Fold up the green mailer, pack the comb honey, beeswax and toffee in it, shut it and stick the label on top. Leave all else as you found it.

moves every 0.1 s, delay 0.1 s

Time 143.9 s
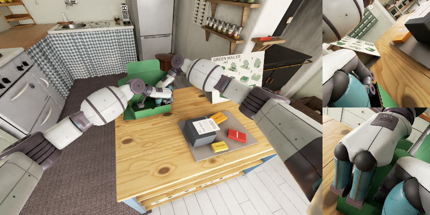C545 R507629400505599487403501475004t521529652i528553651m507554650e596575331 L513628388531592523407534487035t521507653i529453584m507450581e396592295 E487545

L499525503i501496499
L499525503i501496499
Li501496499
Li500496499
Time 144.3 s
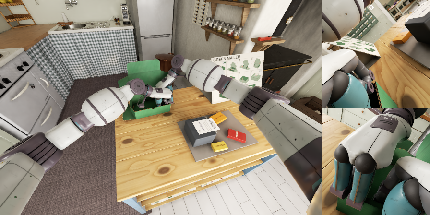C545 R507629401505599487403501475004t520530652i528553651m506554650e595575331 L513629389531592522407535486038t521507653i530447579m507450580e396593295 E487545

Li499499500m500501499
Rt501519496i500492497m501492495 Li499503502
Rt500507499i500497499m500497498 L499525503i499504502m500502501
Rt500499500i501500500m500500499 L498526503
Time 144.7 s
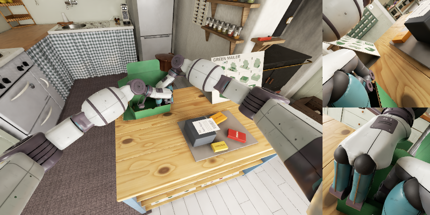C545 R507629401505599487403501475004t520530652i527554651m506555650e595575331 L513629389531592523407535487039t521507653i530446577m507450579e396593295 E487545

Ri501500500m500501500 L498527503i500503503m501501503
Rt501500500i500503501 L498528503i500503504
Rt501500500i500502500m500501500 Lt501499499m501499503
Rt501498500i500504500m500503500 Lt500499500i500502505m500498503
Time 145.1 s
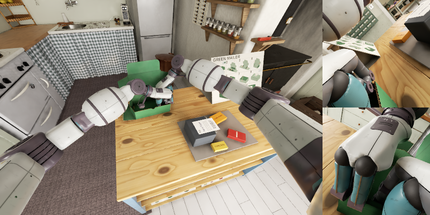C545 R507629400505599487403501475008t519527652i528555652m506556650e596575331 L513629389531592523407535486037t521507653i530447578m508451580e396593295 E487545

Rt502498500i500512502m500509501 Li500502505m499497503
Rt502500501i501515503m500514503 Lt500503499i500502505m498496502
Rt501503501i501516502m500516503 Lt499508497i499501504m498497500
R501503504i501511501m500512503 Lt503506498m498499498
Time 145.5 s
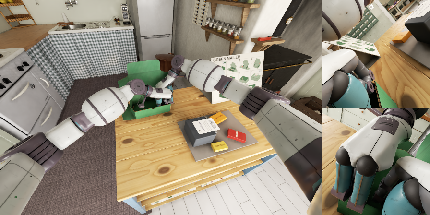C545 R507629400505599487403501475022t521525653i529568654m506567652e596575331 L513629389531592522407535486039t521507653i530449580m507448582e396593295 E487545

R501503505t500504500m500507501 Lt504500500i499500502m499503496
R501504506i501503500 Lm501503498
R500505506t500503500m500502500 Lt504498501i499500501
Rt500503500 Lt503504499i500500501m501501501
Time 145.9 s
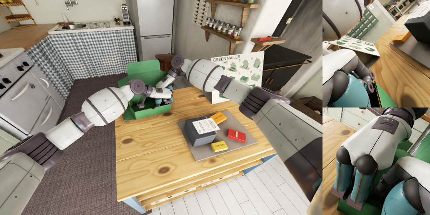C545 R507629401505599487403501475028t521528653i529576655m506576654e596575331 L513629389531592522407535486042t522511652i530448579m506449579e396593296 E487545

Li500501501m501500501
Lt502505499i501501502
Lt501504499
Lt507504499i500500502
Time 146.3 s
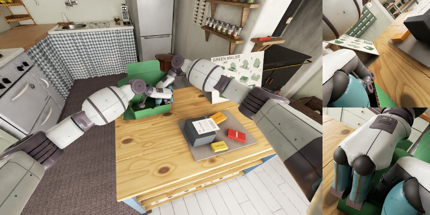C545 R507629401505599487403501475027t521529653i530577654m506577654e595575331 L513629389529593522406533486041t522511652i530448578m508450580e396592296 E487545

Lt513505499i500500503m500500501
Lt517506498
Lt519506498i500500505m499500501
hold
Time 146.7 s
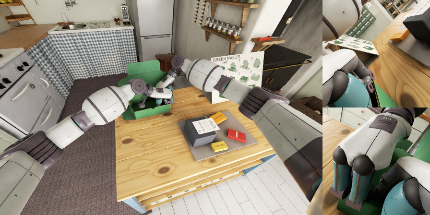C545 R507629401505599487403501475027t521529653i530577654m506577654e595575331 L513629389529593523406532488041t525510652i530448579m508450581e396592296 E487545

Rt500503499 Li500500506
hold
hold
hold
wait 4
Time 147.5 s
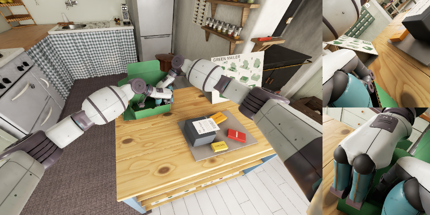C545 R507629401505599487403501475028t521529653i530577654m506577654e595575331 L512629389528593523406531488041t531511652i530448581m507450581e397592296 E487545

hold
hold
Rt500502500
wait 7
R503504505499499501500t500503500m500499500 L495506500e494503494
R505505506499499502500i500496500m500496500 L489485498500500497500e486493495
R506504506499499503500t500501500 L483466495t504503498i500500495m501500499e479487494
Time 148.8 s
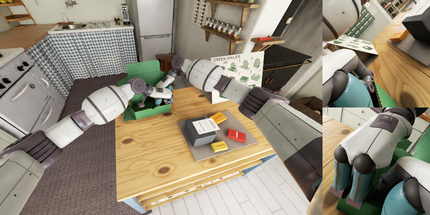C545 R508630401504599487403500474026t521531653i530577654m506577654e595575330 L511629388528594522406531487045t540515651i530448584m507450581e394590295 E487545

R506501502499499503500i500496500m500496500 L476454490501500498500i500500494
R506500500499498503500i500496500m500496500 L467457486500500499500i500500496
R506501501499498503500i500496500m500496500 L461464487
R504503502i500496500m500495500 L456473488499500500500t500501500i500500501
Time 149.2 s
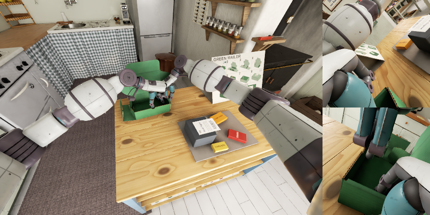C545 R510630402499599485404495472020t521531653i530571654m506572654e595576330 L500611384530593523407533488047t541516650i530448579m508450580e382583290 E487545

Ri500495500m500501500 L454479489498499501500e469485480
Ri500495500 L451487490497498501500e470486479
Rt500504500i499500500m500499500 L448492490496497501500e471488477
Rt501512498i500496498m500495499 L446497490496497502500e473491476
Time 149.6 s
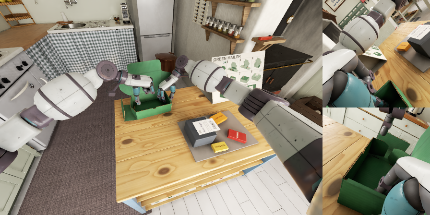C545 R511631402498599485404494472017t521531653i530567655m506571654e596576329 L483603380529593522406532486048t541517650i530448580m508450580e372579283 E487545

Rt502523494i499489495m500491497 L446498492496497503500e475490476
Rt503532489i499481491m501489495 L447499492496496503500e477490476
Rt503529489i499481491m501490495 L447498492496496502500e478490476
R500501500i501480491m501490496 L447498491496496502500e480490477
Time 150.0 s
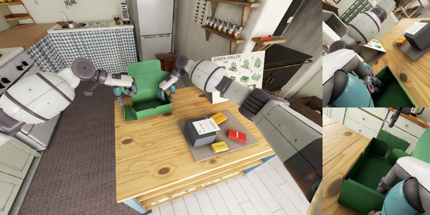C545 R511631402498599485404494472004t521541652i527564653m506566653e596576329 L457602376524595519407528478048t541517650i530448580m508450580e358574270 E487545

Ri503480491 L447499492496496502500e481490477
Rt505528489 L447498492496496503500e483489478
L451499492496497503500e485490480
L469499495497498502500
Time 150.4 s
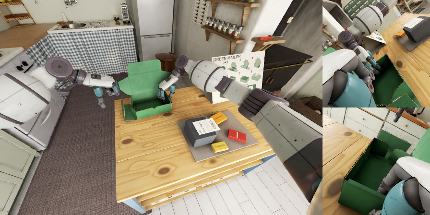C545 R511631402498599485404494472003t521541652i528564653m507565654e596576329 L435601373520597515407524471048t541517650i530448580m508450580e350570261 E487545

hold
hold
hold
L500501500500500500500
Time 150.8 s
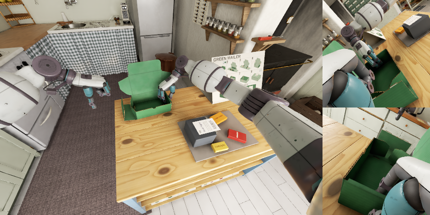C545 R511631402498599485404494472003t522541652i528564653m507565654e595576329 L429601372519597513407522470048t541517650i530448580m508450580e350569260 E487545

hold
R499500499
R499499497
R499499497
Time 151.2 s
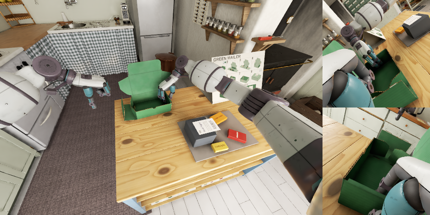C545 R511631402499599485404494472003t522541652i528564653m507565654e596577329 L429601372519597513407523470048t541517650i530448580m508450580e350569260 E487545

R500499498
hold
L500500500
hold
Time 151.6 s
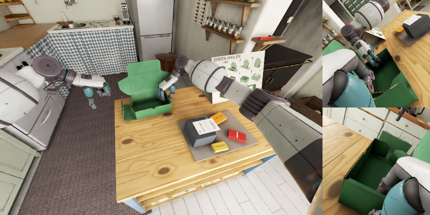C545 R510630401499599485404494472003t522541652i528564653m507565654e596577329 L429601372519597513407522470047t541517650i530448580m508450580e350569260 E487545

hold
Lt498500501i499506515m500501506
Lt492499502i500499549m500500527
Lt486498502i501463572m499468564
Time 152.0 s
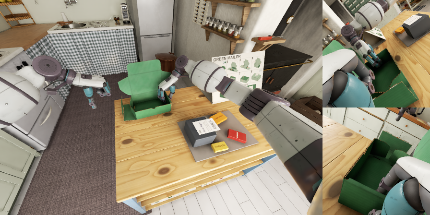C545 R510630401499599485404494472003t522541652i528564653m507565654e596577329 L429601372519597513407522470045t540517650i529453589m508451584e350569260 E487545

Rm500490495 Lt484497501i500424557m498428566
Li500427524
Lt494499500i500456499m499456511
Li500484496m500478500
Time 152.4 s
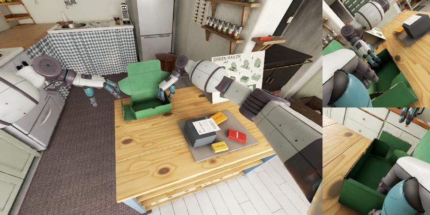C545 R510630401499599485404494472003t522541652i528564653m506565654e596577329 L429601372519597513407522470115t522514652i530376655m506382655e350569260 E487545

Lt499500500
hold
hold
R500500498500502500500 L503504507499503500500t500497501i500503501m500502500
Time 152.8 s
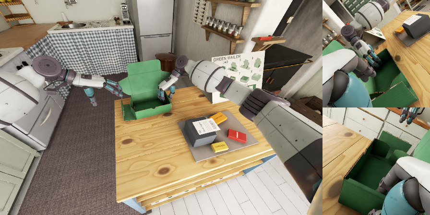C545 R510630401499599485404494472003t522541652i528564653m506565654e596577329 L429601372519597513407522470119t521514652i530371654m506370655e350569260 E487545

R501500496500504500500 L506508513498506499500t500494502i500507501m500506500
R503501495500506500500 L508511517497508499500t500491502i500510501m500509500
R503501494500508500500e518500493 L507511517497508500500t500490501i500509500m500510500
R502500493500508500500 L507510516497507500500t500496500i500502499m500504500
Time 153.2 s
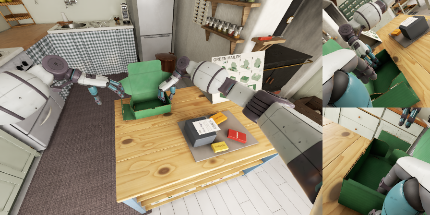C545 R511630399498599485402495480003t522541652i528564653m506565654e601577326 L432605378522597508405523479104t522505654i530382655m506379655e356572269 E487545

R501498494500506501500 L507509514497506500500t500498499i500502499m500504499
L504506509498504500500t500497500m500503500
R500500499500501500500 L501503504t500499500i500502500m500501500
Lt500491501i500507501m500504500
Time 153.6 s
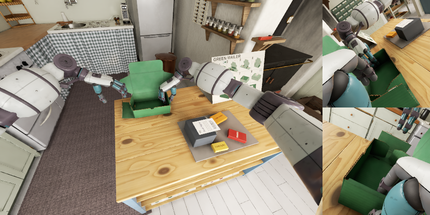C545 R511630397496599485401494485003t522541652i528564653m506565654e605577324 L434607382522597503404523484098t522501654i530384654m506383654e361572276 E487545

Lt500498500i500501500m500501500
Lt500496500i500503500m500502500
Lt500503499i500496500m500499500
L500511500
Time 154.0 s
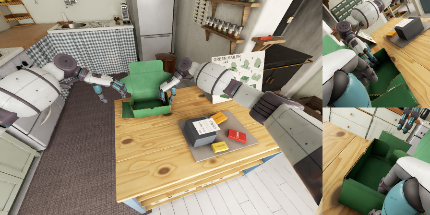C545 R511630397497599485401494485003t522541652i528564653m506565654e605577325 L434607382522597504404522484092t522497654i530387655m506385654e361572276 E487545

L499530499e502509497
L499546498e504515496
L499550499500500501500e506518497
L508544501e509518501
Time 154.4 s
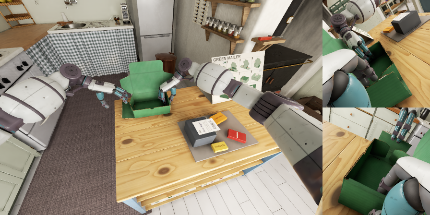C545 R511630398497599485401494485003t522541652i528564653m506565654e605577325 L433624381522598503404522484096t522500653i530384655m506384654e363578274 E487545

L522532504500500501500e513515507
L525518505e512509509
Rt503528490 L514508503
hold
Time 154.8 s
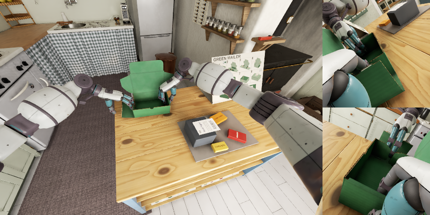C545 R511630397497599485401494485003t522541652i528564653m506565654e605577325 L441633382521598503404521484098t522503653i530384655m506384654e367582276 E487545

L500501499t499496501
hold
L506500501500500499500t500496501i500501499
L517500503500500497500t500495500
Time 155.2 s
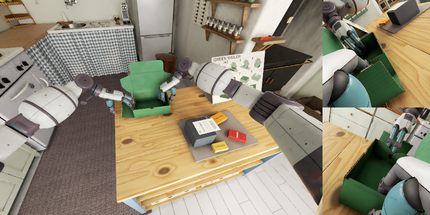C545 R511630398497599485401495485003t522541652i528564653m506565654e605577325 L441633383521598503404521484099t521504653i530385655m506384654e368583277 E487545

L524498504501500493500t500493501
L525495504502500489500t500486502i500499500
L523489505503501486500t500479502i500498500
L520481505503501486500t500472504i500498501
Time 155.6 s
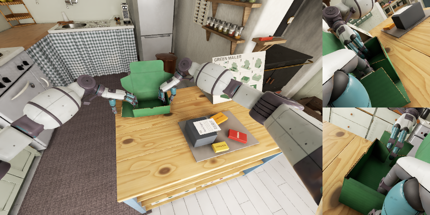C545 R512630397497599485401495485003t522541652i528564653m506564654e606577325 L447631384530595505406530483116t522521649i530385654m506384654e371586277 E487545

L520473505503501485500t499465504m499500500e506508501
L521469505504501485500e506508501
L513473504503501484500t500489500e507512498
L510476504503500483500t500500501e509516498
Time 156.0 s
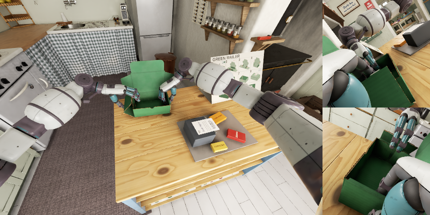C545 R511630397496599485401494485003t522540652i528564653m506564653e604577325 L453619386548587508414549486085t521489653i530384655m505384654e371590277 E487545

L511480504503500482500t500504500e511518498
L515486503503500482500t500504500m501500500e514521498
L513491502504500482500t500503500i500501500
L508496501504500481500t500503500
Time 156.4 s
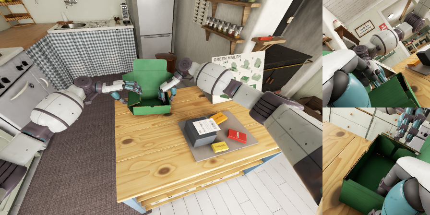C545 R511630397497599485401494485003t522540652i528564653m506564653e605577325 L459612387566574511427567488092t521496653i530384655m506384654e375595276 E487545

R500500500 L503500500503500485500t500502500
L501501500501500492500
L500500500
hold
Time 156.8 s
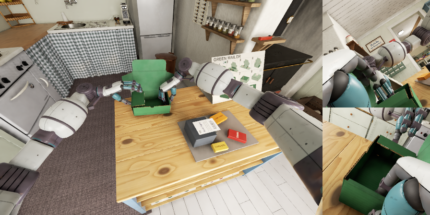C545 R512630397497599485401494485003t522540652i528564653m506564653e605577325 L461612387577562513439578490096t521500653i530384655m506384654e381603274 E487545

L501500500
L499497503501502496500i500501499m500504500
L496493508502505491500i500503499m500505500
L497492510502505490500i500504500m500505500
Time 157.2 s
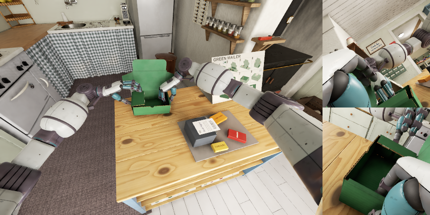C545 R512630398497599485401495485003t522540652i528564653m506563653e605577325 L460610389581557511443582492093t521500653i530386654m506387654e384604277 E487545

L501494506i500506500m500505500
L503496502500501498500i500506500m500505500
Rt501529489m500492495 L502496500i500505500m500505500
Li500506500m500505500
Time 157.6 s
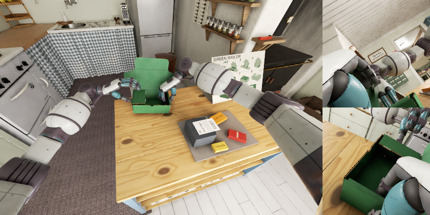C545 R511630398497599485401494485003t522540653i528564653m506563653e605577325 L460608390584553509447585494088t521501653i530392654m506393654e387604279 E487545

Li500506500m500505500
Li500505500m500505500
Rm501493496 Li500505500m499505500
Li500505500m499505500
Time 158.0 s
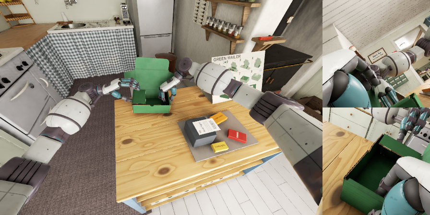C545 R511630397496599485401494485003t522540653i528564653m506563653e605577324 L460608390584553509447585494081t521501653i530399654m506399654e387604279 E487545

Li500505500m500505500
Li500505500m500505500
Li500505500m500505500
Li500505500m500505500
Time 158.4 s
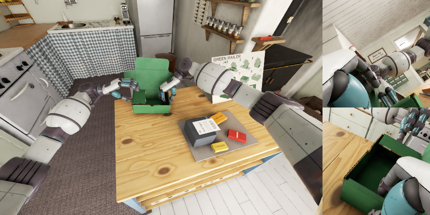C545 R511630397496599485401494485003t522540652i528564653m506563653e605577325 L460608390584553509447585494075t522501653i530406654m506406654e387604279 E487545

Li500505500m500505500
Li500505500m500505500
Li500505500m500505500
Li500505500m500505500
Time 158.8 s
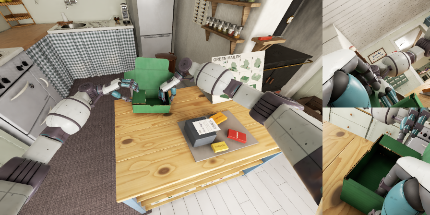C545 R511630397496599485401494485003t522540652i528564653m506563653e605577325 L460608390584553509447585494069t522501653i530411654m506411654e387604279 E487545

Li500505500m500505500
Li500505500m500505500
Li500505500m500505500
Li500505500m500505500
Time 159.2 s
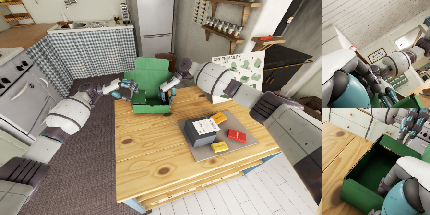C545 R511630397496599485401494485003t522540652i528564653m506563653e605577325 L460608390584553509447585494062t522501653i530418654m506418654e387604279 E487545

L500502500i500505500m500505500
Li500505500m500505500
L501500501500500500500i500505500m500505500
L503497501500500502500i500505500m500505500
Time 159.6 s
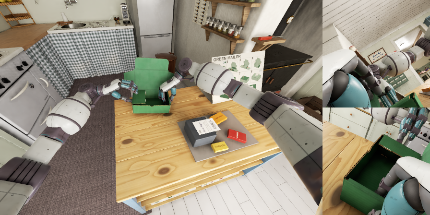C545 R511630397497599485401494485003t522540652i528564653m506563653e605577325 L460608390584553509447585494056t522500653i529424655m506424654e387604279 E487545

L505498501500500504500i500505500m500505500e495493502
Rt500530489 L506500500499500506500i500505500m500505500
L507503501498500512500i500505500m500505500
L510506501498500518500i500505500m500505500
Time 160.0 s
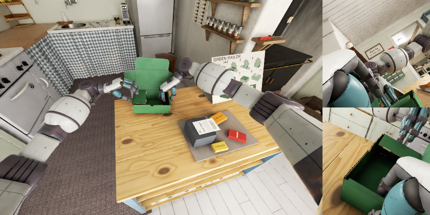C545 R512630397497599485401494486003t522540653i528564653m506563653e605577325 L462609390578562508438578493051t522501653i529431655m506431655e384600280 E487545

L512507502498500521500t500496500m500502500
L511509501497500521500t500490501i500503499m500501499e489474510
L506506501498499514500
Li500501499
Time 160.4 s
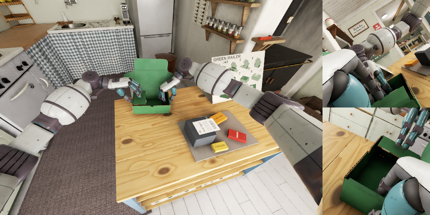C545 R512630398497599485401495486003t522540653i528563653m506563653e605577325 L465612391558581506419558491044t522499653i529435654m506433654e380590284 E487545

hold
L501500500
hold
hold
hold
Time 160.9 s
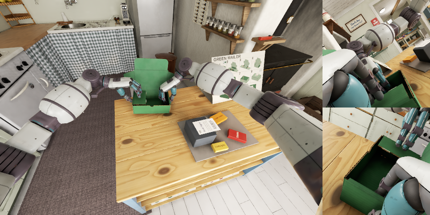C545 R512630398497599485401495486003t522540653i528563653m506563653e605577325 L465612391557582507419557490043t522498653i529435654m506433654e380590284 E487545

L504508500499501509500
L507516500497501520500
L508518501497500525500
L507518501497500525500e501470518
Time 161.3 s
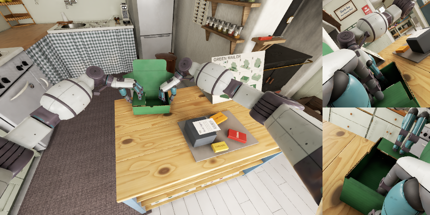C545 R512630397497599485401495486003t522540653i528564653m506563653e605577325 L466618391536593504408537490043t522497653i529435654m506433654e380583288 E487545

L504516501497500521500t500491500i500503500m500502500
L502513501496500516500m500503500
L500514501495500510500t499492500i500504500m500504500
Rt499529489m500494497 L499514501495500506500t500489500i500507499m500508500
